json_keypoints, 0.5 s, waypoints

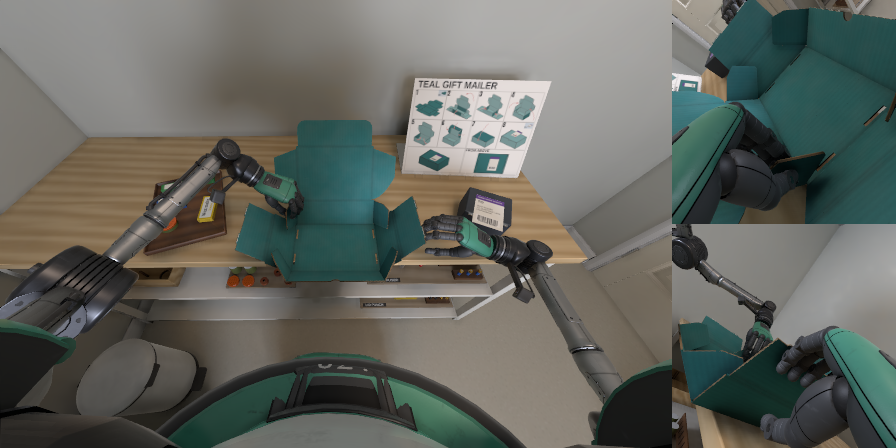R 401 -207 87, 20 81 -56, 14 54 83, 44, tips 15 17 124, 21 76 125, 4 77 125, -12 77 122, -27 80 109. L 495 151 66, 5 -11 -99, 15 98 -11, 0, tips 15 -39 123, 18 -51 124, 4 -52 124, -12 -53 120, -28 -50 109. Base. Head 2 50. Camera 100 3 561, 60 3 -80, 4 -100 0
{"right": {"points": [377.0, -303.7, 153.3, 396.6, -224.1, 60.0, 405.5, -189.6, 113.4], "thumb": [14.9, 17.3, 124.1], "index": [21.2, 76.4, 124.9], "middle": [4.3, 76.6, 125.0], "ring": [-12.4, 77.1, 121.6], "little": [-27.3, 79.6, 109.1]}, "left": {"points": [489.4, 165.0, 185.4, 496.5, 161.2, 65.2, 493.5, 141.5, 67.4], "thumb": [14.6, -39.3, 123.1], "index": [17.8, -51.3, 124.3], "middle": [3.9, -51.7, 124.4], "ring": [-11.9, -52.7, 119.8], "little": [-27.7, -50.0, 109.4]}, "base": [0.0, 0.0, 0.000], "head": [0.043, 0.873]}

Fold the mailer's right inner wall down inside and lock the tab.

{"right": {"points": [398.0, -253.6, 183.7, 403.0, -175.9, 87.0, 405.8, -138.2, 138.5], "thumb": [14.8, 17.1, 124.1], "index": [20.7, 76.9, 125.1], "middle": [3.9, 76.9, 125.1], "ring": [-12.4, 77.2, 121.7], "little": [-27.1, 79.4, 109.3]}, "left": {"points": [429.5, 151.1, 161.0, 473.6, 148.5, 49.0, 470.2, 128.8, 49.9], "thumb": [17.9, -64.7, 111.2], "index": [19.1, -34.9, 116.3], "middle": [4.3, -44.4, 120.7], "ring": [-11.9, -52.1, 119.8]}, "base": [-0.1, -0.2, 0.000]}
